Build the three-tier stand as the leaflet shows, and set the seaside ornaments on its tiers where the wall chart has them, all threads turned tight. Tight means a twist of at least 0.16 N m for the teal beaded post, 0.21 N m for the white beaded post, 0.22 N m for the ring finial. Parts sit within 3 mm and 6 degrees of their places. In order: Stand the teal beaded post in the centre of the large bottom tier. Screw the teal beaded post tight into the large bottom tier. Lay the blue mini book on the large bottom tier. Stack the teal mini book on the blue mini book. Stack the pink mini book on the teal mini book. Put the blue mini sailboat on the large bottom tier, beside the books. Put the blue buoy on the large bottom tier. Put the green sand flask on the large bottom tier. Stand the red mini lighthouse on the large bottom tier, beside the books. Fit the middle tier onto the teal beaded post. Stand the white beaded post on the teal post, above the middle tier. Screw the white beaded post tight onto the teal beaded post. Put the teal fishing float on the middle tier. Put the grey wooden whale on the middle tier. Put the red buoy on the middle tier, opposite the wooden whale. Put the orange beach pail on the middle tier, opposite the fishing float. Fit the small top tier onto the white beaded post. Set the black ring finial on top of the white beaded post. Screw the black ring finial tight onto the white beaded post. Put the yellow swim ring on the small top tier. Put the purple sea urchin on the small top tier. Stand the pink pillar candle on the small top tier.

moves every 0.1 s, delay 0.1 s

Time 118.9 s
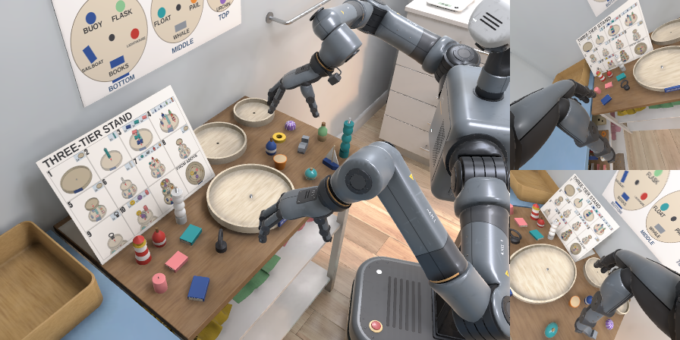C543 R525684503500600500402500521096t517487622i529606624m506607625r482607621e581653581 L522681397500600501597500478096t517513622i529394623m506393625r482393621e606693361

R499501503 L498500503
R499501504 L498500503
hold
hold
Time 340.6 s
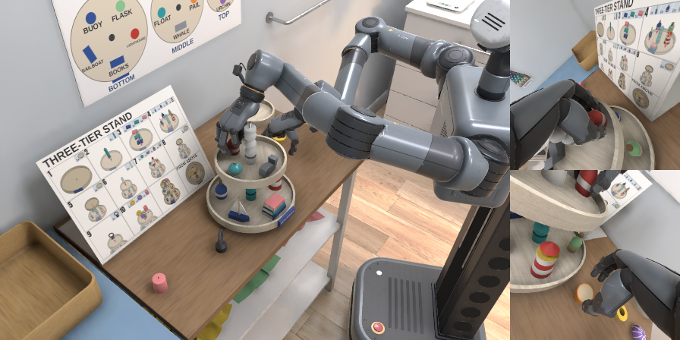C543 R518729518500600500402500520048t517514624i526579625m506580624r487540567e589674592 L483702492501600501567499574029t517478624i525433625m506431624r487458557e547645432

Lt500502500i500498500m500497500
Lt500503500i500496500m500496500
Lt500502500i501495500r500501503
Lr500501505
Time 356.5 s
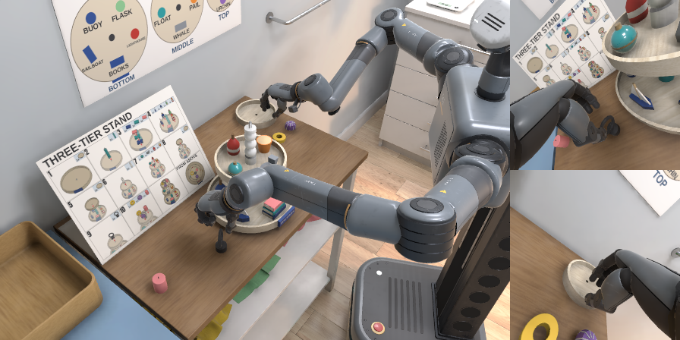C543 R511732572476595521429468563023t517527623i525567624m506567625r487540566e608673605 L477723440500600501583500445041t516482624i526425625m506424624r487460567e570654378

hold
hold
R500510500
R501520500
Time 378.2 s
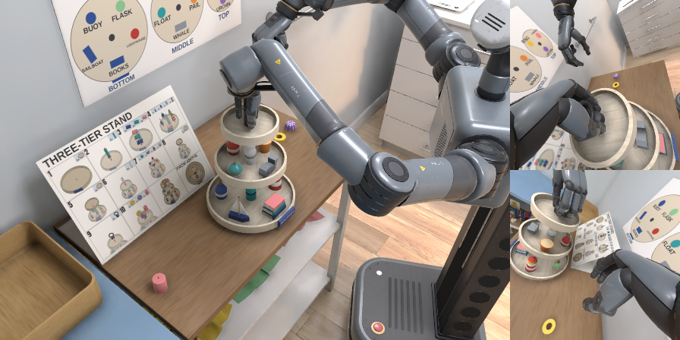C543 R508671542500600500412500452041t517518624i526576625m506576625r487540567e606643598 L496673482500600501493501400024t518473624i525434625m506432624r486439621e554649400

Lt499501500i500499500m500498500r500498500
L499499500500500500500t499501500i500498500m500497500r500497500
R500501500 Lt499502500i500497500m500496500r500496500
L500500499500485500500t499508499i501491499m500493500r499490500
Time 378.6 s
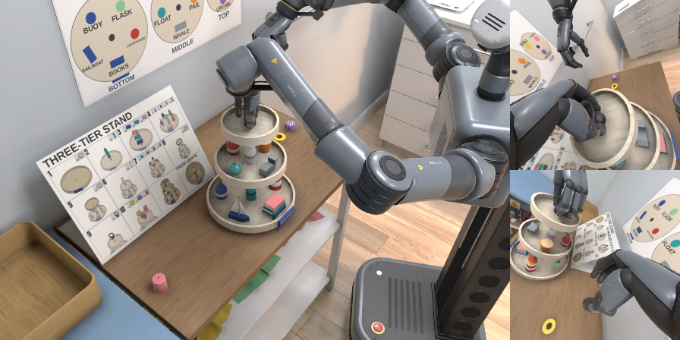C543 R509671542500600500412500452041t517518624i526576625m506576625r487540567e606643598 L496673482500600501493501400029t518475624i525432625m506429624r486435621e554649401

R500500499 L501500498500461500500t499509499i501493500m500496500r499490500
L502500499500447500500t499506499r499492500
L503499500500445501500t500501500
L502500502500446501500
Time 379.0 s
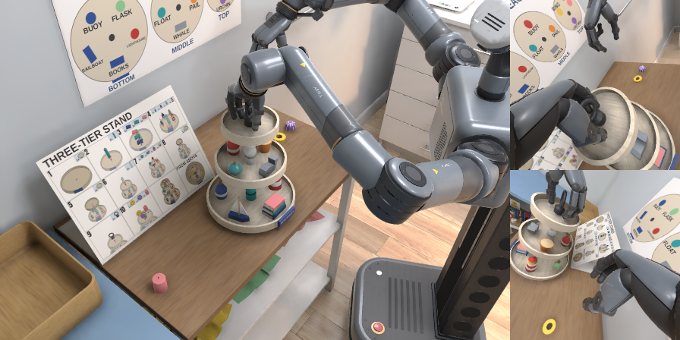C543 R509671542500600501412500452041t517518624i526576625m506576625r487540567e606643598 L496673481501600500558499418042t517483623i526425625m506424625r485425621e561645391

L501500504501446500500e505484504
L500500503501446500500e498483515
L499500502500444501500
L499500502499442501500
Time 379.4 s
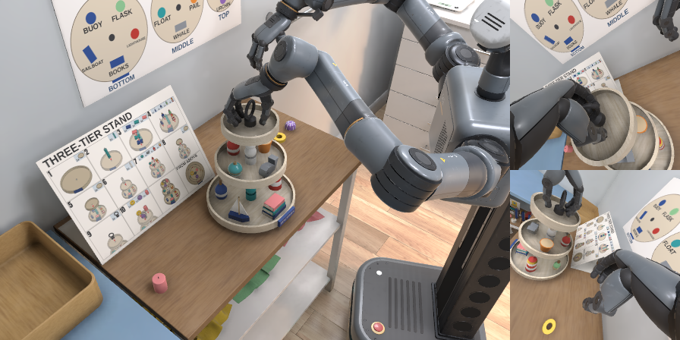C543 R509671542500600501412500452041t517518624i526576625m506576625r487540567e606643598 L496673482502600501599499486041t517482623i526425625m506424625r485425621e561638397

L499500502499440500500e484485546
L499500502499440500500t500496500i500505500m500504500r500504500
R500500501 L499500502498441500500t500495500i499506500m500505500r500505500e494479558
L499500501498448500500t500495500i499506500m500505500r500505500e505471557
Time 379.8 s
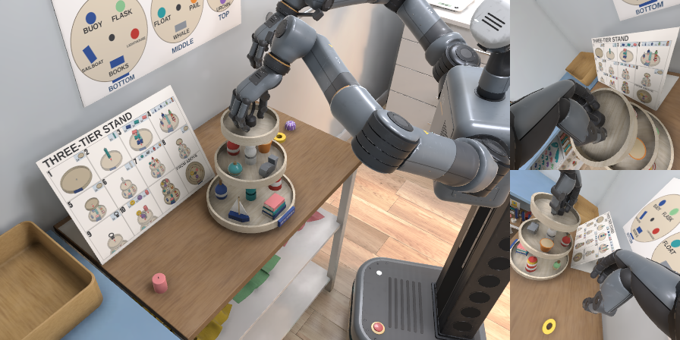C543 R508671542500600501412500452041t517518624i526576625m506576625r487540567e606643598 L495674483501600502573498569035t517479623i526429625m506428625r485428621e556631418

L500498500499470501500t500496500i499506500m500505500r500505500e509478535
L501498499t500496500i499506500m500505500r500505500
L500500497t500496500i500501500m500501500r500505500e504494504
Lt500496500m500500499r500506500e504493504
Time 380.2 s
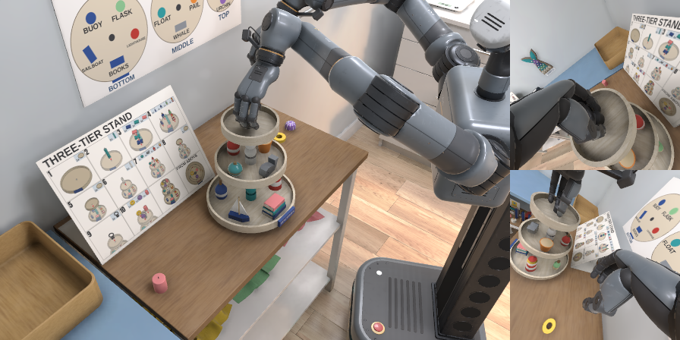C543 R508671542500600501412500452041t517518624i526576625m506576625r487540567e606643598 L495673482500600501552499585026t517475624i525433625m506431625r486435621e558625427

Li500504499m500502499r501506500
L500500499499507500500t501490498i499509498m500504499e504495495
L499500498500529500500t501484495i499513496m500507498
L500500499501550499500t501483495
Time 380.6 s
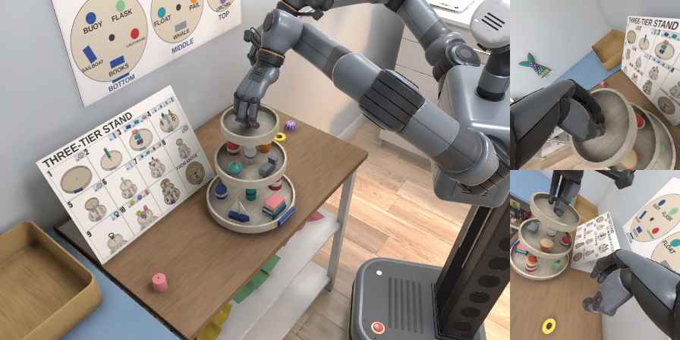C543 R508671543500600500412500452041t517518624i526576625m506576625r487540567e606643598 L495673483500600500567499574023t517473623i525435625m506432624r486440621e560623423

L501499498501558500500t501483495i499512497
L501499499501559500500i499511497m500506499
L500499499500559500500
L500499498500558500500e511518461
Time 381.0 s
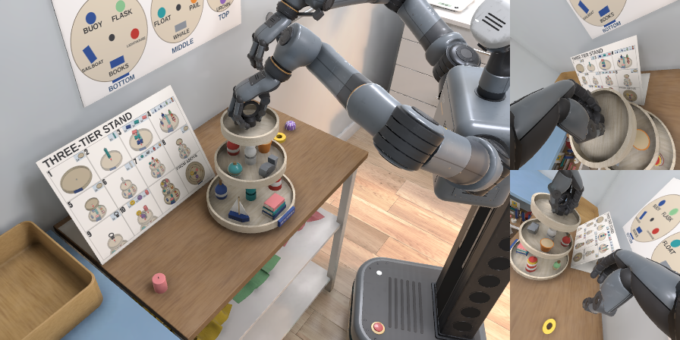C543 R509671542500600500412500452041t517518624i526576625m506576625r487540567e606643598 L496673483501600500600499495022t517472623i525436625m506433625r486440621e564629401

L499499498501556499500
L499499498501553499500
L498499499501551499500e492521492
L498499499500551499500e481531501
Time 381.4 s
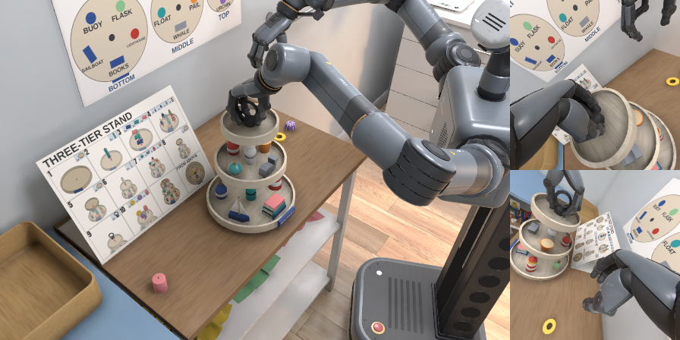C543 R509671542500600500412500452041t517518624i526576625m506576625r487540567e606643598 L496673482500600500566500425022t518473623i525436625m506433625r486440621e565637392

L498499499500553499500e474534512
R499501501 L497499499500555499500
L498499500501544499500
L498499501500522499500
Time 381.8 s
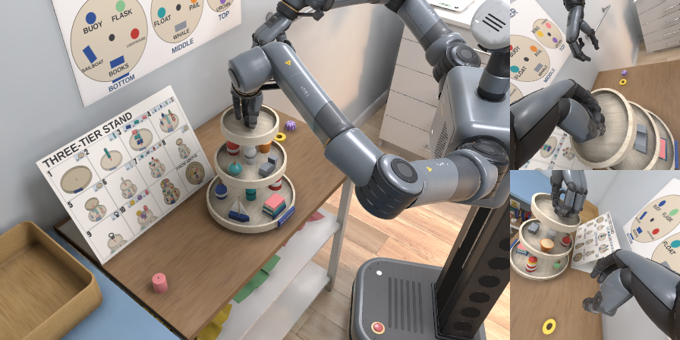C543 R509671542500600501412500452041t517518624i526576625m506576625r487540567e606643598 L496673482499600502498502400022t518473623i525435625m506433625r486440621e555648399

hold
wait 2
Lt500492498i500506499m500503499
Lt499500500i500501500m500501500
Lt500501500i500499500m500499500r500499500
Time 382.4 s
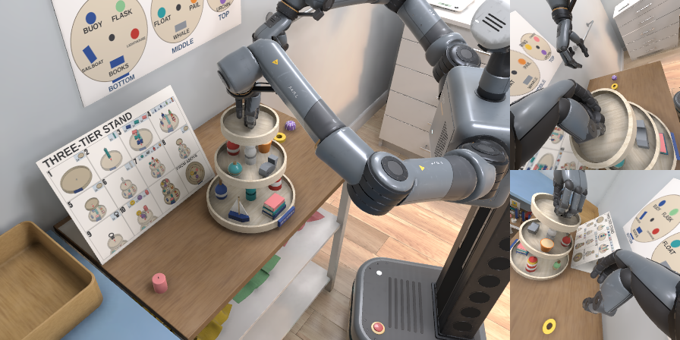C543 R509671542500600501412500452041t517518624i526576625m506576625r487540567e606643598 L496673482500600501493501400023t518474623i525435625m506433625r486440621e554649400

Lt500501500i500498500m500498500r500498500
L499499500t500501500i500498500m500497500r500497500
Lt499501500i500497500m500497500r500496500
Lt499506500i501491500m500494500r499491500
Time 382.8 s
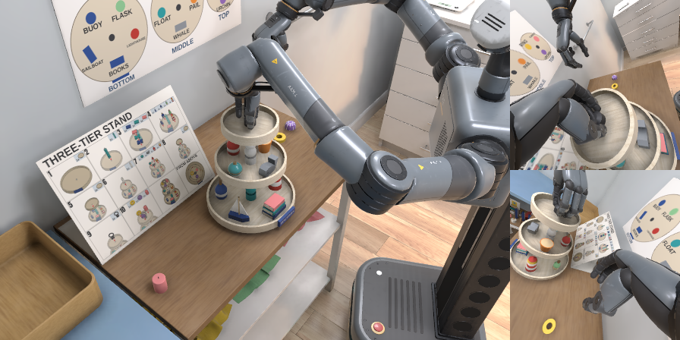C543 R508671542500600500412500452041t517518624i526576625m506576625r487540567e606643598 L496673482500600501493501400029t519477623i525433625m506431625r486438621e554649401

Lt498507500i501492500r499488500
Lt498506500
Lt499501500
R500500499 Lt500499500
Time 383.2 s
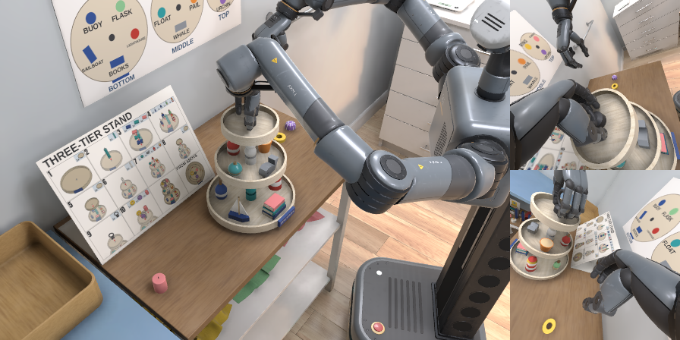C543 R509671543500600500412500452041t517518624i526576625m506576625r487540567e606643598 L496673482500600501493501400042t517483623i526425625m506425625r485426621e554649401

Li500501500
L500500499
hold
hold
L500499499
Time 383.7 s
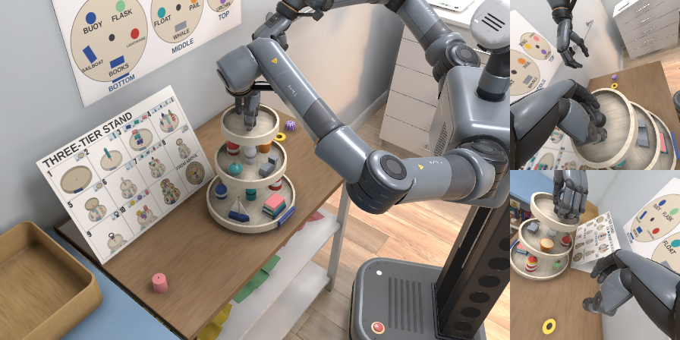C543 R508671542500600500412500452041t517518624i526576625m506576625r487540567e606643598 L496673482500600501493501400040t517482623i526425625m506425625r485425621e554649401

L500500499500487500500
L501500499500463500500e518489476
L502500500500448500500
L503499500501445500500
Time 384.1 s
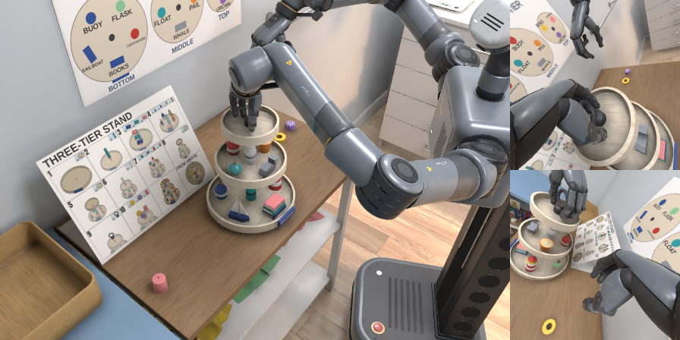C543 R508671542500600500412500452041t517518624i526576625m506576625r487540567e606643598 L496673481501600500538500408040t517482623i526425625m506425625r485425621e560645393

L502500502501446500500
L500500503500446500500e506484503
R499500501 L500500503500446501500
L500500503499444501500
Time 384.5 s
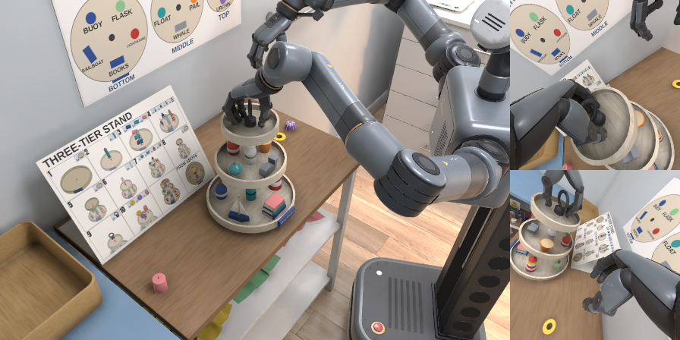C543 R508671542500600500412500452041t517518624i526576625m506576625r487540567e606643598 L496673482502600501597499474040t517482623i526425625m506425625r485425621e563639393

L500500502499442500500e487483536
L499500502499441501500
L498500502499441501500t500497500i500505500m500504500r500504500
L498501501499441500500t500495500i499507500m500505500r500505500e493481558
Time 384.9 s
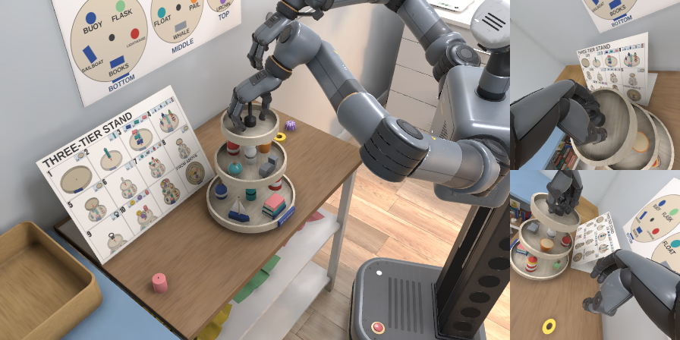C543 R509671542500600501412500452041t517518624i526576625m506576625r487540567e606643598 L496673483501600502587498549039t517481623i526427625m506426625r485426621e557633411

L499500501498446500500i499507500m500505500r500505500e505471559
L500497500498468500500t500496500i499507499m500506500r500505500e509477539
L501498499499489500500t500496500i499507499m500506500r500505500
Lt500496500i500502499m500501499r500506500e505494505
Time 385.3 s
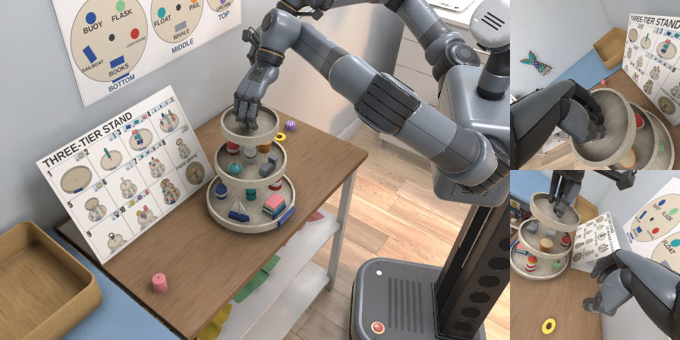C543 R508671543500600500412500452041t517518624i526576625m506576625r487540567e606643598 L495673483501600501552499585027t517476624i525434625m506431626r486433621e558625427

L500500498t500496500i500501500r500506500
L501499500t500499500i500501500m500502499r501506500e505494502
L501499500500506500500t500492498i500506499m500505499e506493497
L500500499500527500500t501486496i499510497m500507499
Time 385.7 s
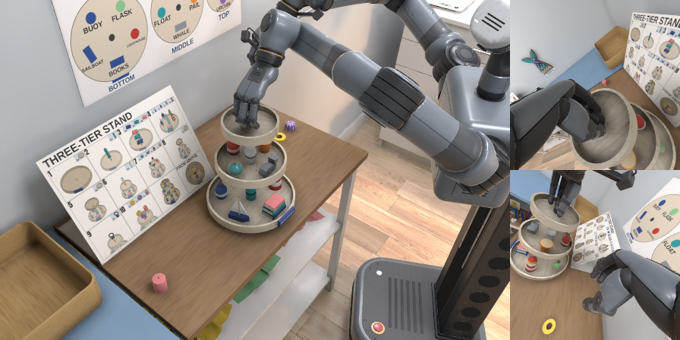C543 R508671543500600500412500452041t517518624i526576625m506576625r487540567e606643598 L495674483501600501559499580023t517474623i525435625m506433624r486440621e561622427

L501500499500548500500t501485496i499510497
L502499499501557500500t501488497i499508498m500505499
L501499500501559500500t501486496i499508497
L501500500500559500500t500484496i499510497m500505498
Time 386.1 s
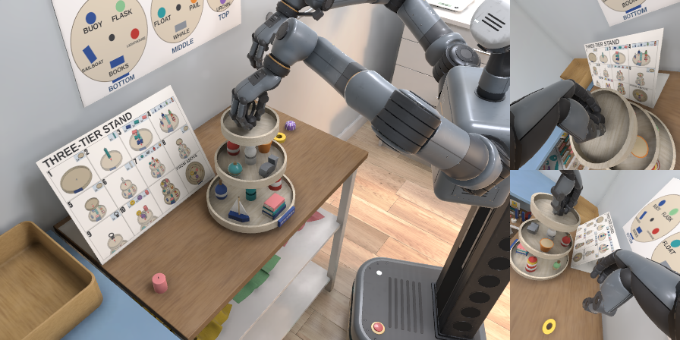C543 R508671542500600500412500452041t517518624i526576625m506576625r487540567e606643598 L495674483501600500600499508022t518473623i525437624m506434625r486440621e564626406

L501500499501558500500t500483495m500506498e510518459
L501499499501556500500
L500499499501553500500
L499499499501552500500e491525490
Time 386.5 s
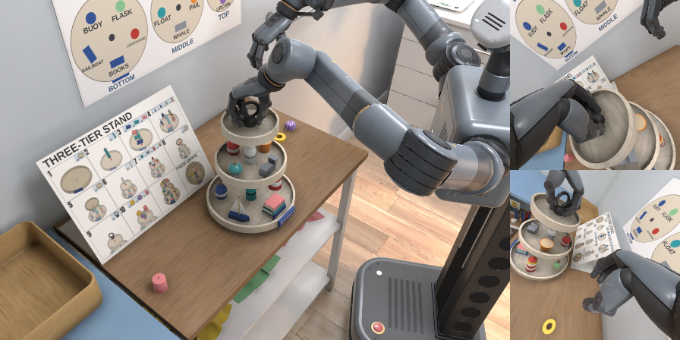C543 R509671542500600500412500452041t517518624i526576625m506576625r487540567e606642598 L496673483501600500580499440021t517473623i525436625m506434625r486440621e566633393

L499499499501553500500e480537498
L499499498501554499500e473537510
L498499498501555499500
L498499499501544499500t500492498i500505499m500503499
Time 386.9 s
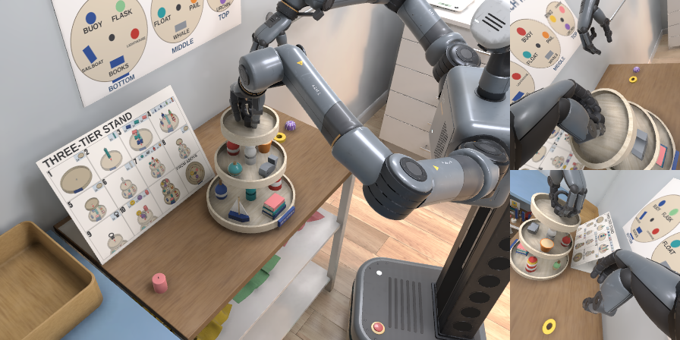C543 R509671542500600501412500452041t517518624i526576625m506576625r487540567e606642598 L496673482500600501504501400022t518473623i525436625m506434625r486440621e557647397

L498499499501522499500t499500500i500501500m500501500
Lt499501500i500499500m500499500r500499500
L499499499t499501500i500499500m500498500r500498500
L499499499t499502500i500498500m500497500r500497500
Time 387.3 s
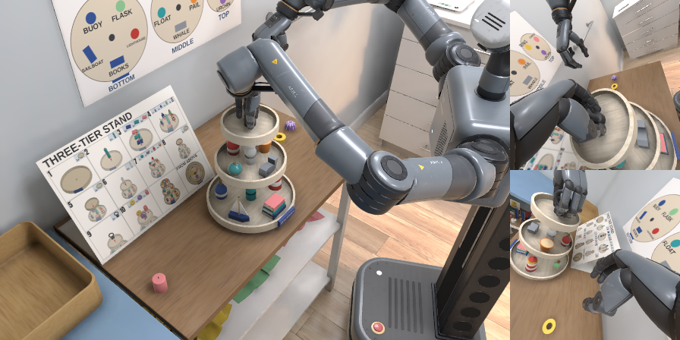C543 R509671542500600500412500452041t517518624i526576625m506576625r487540567e606643598 L496673482500600501493501400025t518475623i525434625m506432625r486440621e554649400

L499499499t500503500m500497500r500496500
L500500499499486500500t500507500i501491499m500493500r499488500
L501500500499463500500t500505500i501490499r499488500
L502500500500448500500i501492499r499491500e524484474
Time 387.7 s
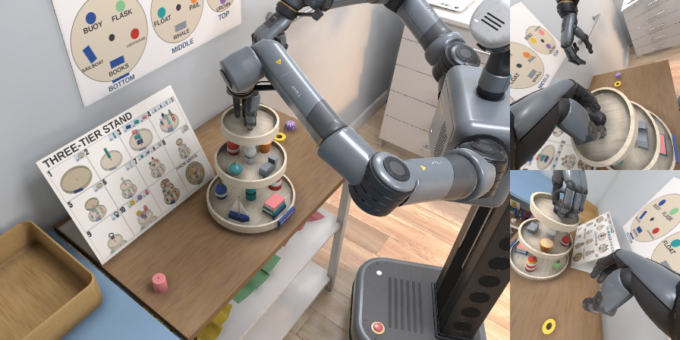C543 R508671542500600500412500452041t517518624i526576625m506576625r487540567e606643598 L495673482500600500518500402038t517480623i526426625m506426625r485429621e557647396

L503500500501445500500i500498500
L502499502501446500500i500501500
L501500503500447500500
L500501503500446501500i500501500e498485513
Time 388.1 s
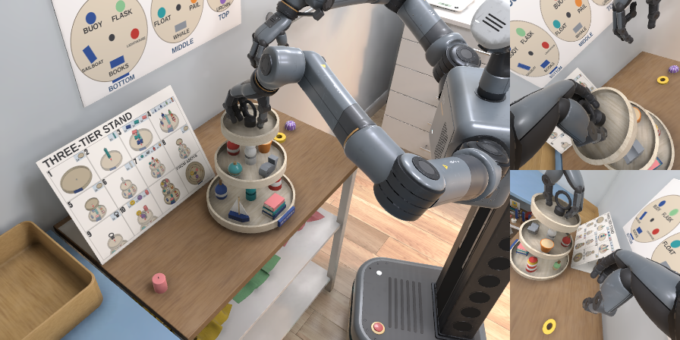C543 R508671542500600500412500452041t517518624i526576625m506576625r487540567e606643598 L496673482502600501589499454041t517481623i526424624m506425625r485425621e563641392

L499501502500443501500
L499500502500441500500e487483536
L499500502499441500500
L499500502498441500500t500497500i500502500m500504499r500504500
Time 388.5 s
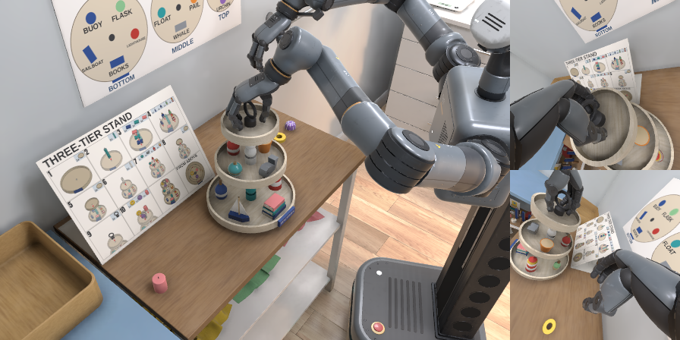C543 R509671542500600501412500452041t517518624i526576625m506576625r487540567e606643598 L496673482501600502596498528040t517481623i526425624m506425625r485425621e558634406

L499501501498441500500t500495500i500504500m500506499r500506500e493480558
L499501501498446500500i500504500m500505500e505471559
L500498500499467501500t499496500i500504500m500504500r501506500e509478539
L501498499t499497500i500504500m500504500r501506500
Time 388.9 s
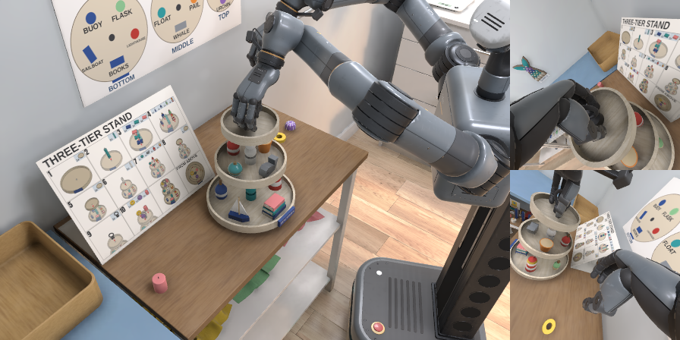C543 R508671543500600500412500452041t517518624i526576625m506576625r487540567e606643598 L495674483501600501553499585031t517477623i526429624m506429625r486432621e558625427

L500499497t500496500i500504500m500501500r501506500e504494504
Lt500496500i500504500r501506500e505492504
Lt500501500i500504500m500499500r501506500
L500500500499506500500i500504500r501506500e504495497
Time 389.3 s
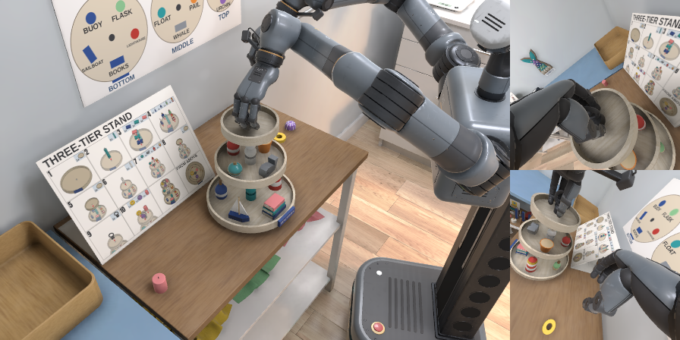C543 R509671542500600500412500452041t517518624i526576625m506576625r487540567e606643598 L495674482500600501553499585027t517475624i525434625m506430625r486441621e560623428

L499500499500527500500t500498500i500499500m500501500r500498500
L500500499500548500500t501492498i500502499m500503499
L502500498500557500500t501488498i500504499m500504499
L502499499501559500500t501486497i500506499m500504499
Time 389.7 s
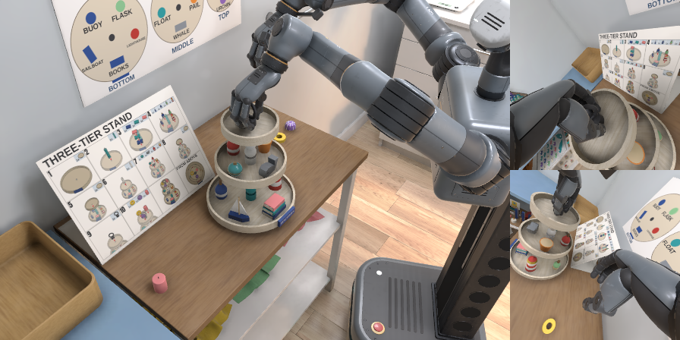C543 R509671542500600500412500452041t517518624i526576625m506576625r487540567e606643598 L495674483501600500591499540023t518473623i525435624m506432624r486438621e563624412

L501499499501559500500t500486497i500506499m500504499
L500500498500559500500t499485496i499507498e511518459
L499499498500556500500t499484495i499508497m500505498
L499499498501553500500
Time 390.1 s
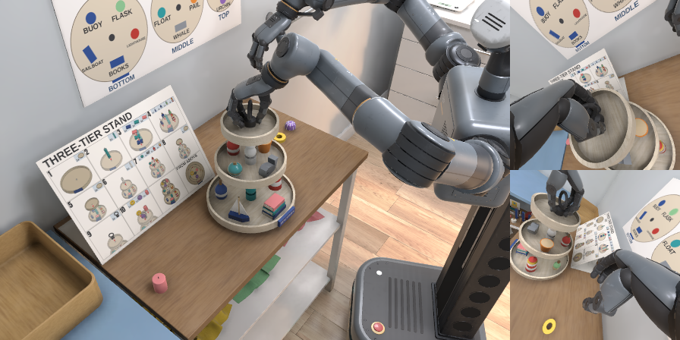C543 R509671542500600500412500452041t517518624i526576625m506576625r487540567e606643598 L496674483501600499590499456021t518471623i525436624m506432624r486438621e566631395

L498499498501552500500e491526489
L497499498501552500500e479537498
L497499498501554499500i500506498e473537510
L497499498501556499500
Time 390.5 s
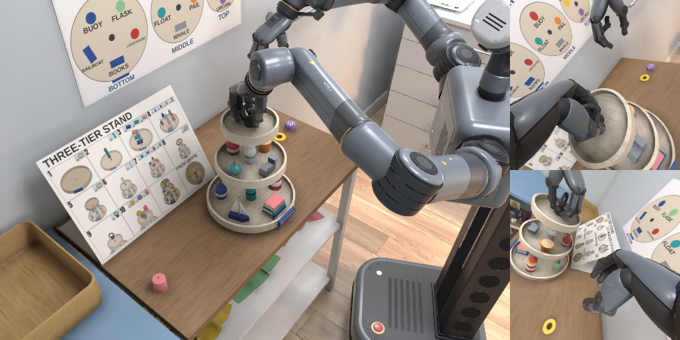C543 R509671542500600501412500452041t517518624i526576625m506576625r487540567e606643598 L497674482500600499532499405021t518471623i525436624m506432624r486438621e559644394

R499501502 L497499500502544500500
L497499501502522500500
hold
L498499502
